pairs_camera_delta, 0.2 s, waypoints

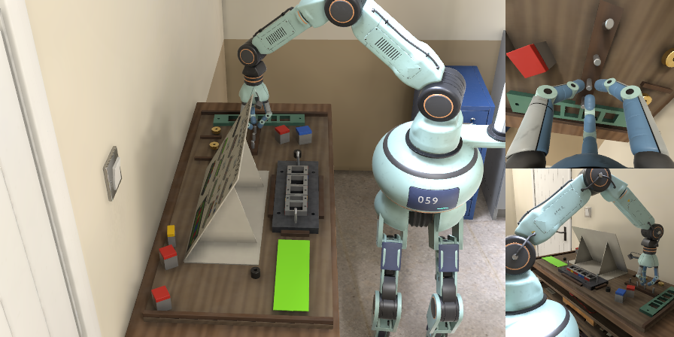R 6 -148 2171, 2 83 56, -94 -17 29, 19, tips 0 -18 147, 15 9 147, -15 9 146. Base. Camera 1165, -3 -83 -56

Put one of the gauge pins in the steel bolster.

position x=+1 y=+8 z=+5 grip=+1 thumb thumb_x=+0 thumb_y=+0 thumb_z=+0 index index_x=+0 index_y=+0 index_z=+0 middle middle_x=+0 middle_y=+0 middle_z=+0 | base forward=+0 left=+0 turn_left=+0.0
